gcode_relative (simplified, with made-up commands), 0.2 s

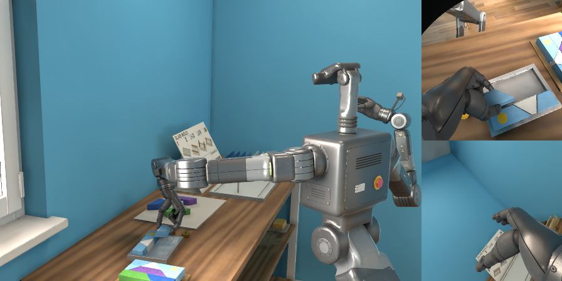R 283 -399 460, 63 77 8, 73 -62 29, 96, tips 15 -12 123, 21 106 124, 4 106 125, -13 107 122, -28 104 102. L 390 463 63, -3 50 -86, 76 58 31, 19, tips 15 -22 124, 15 -68 125, 7 -45 63, -10 -43 56, -22 -42 51. Base. Camera -971 1384 736, 76 -62 -21, -63 -78 2

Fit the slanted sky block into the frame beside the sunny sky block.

T2 G91 G1 X0.2 Y-0.2 Z-1.6 A0.0 B0.0 C0.0 S4.1
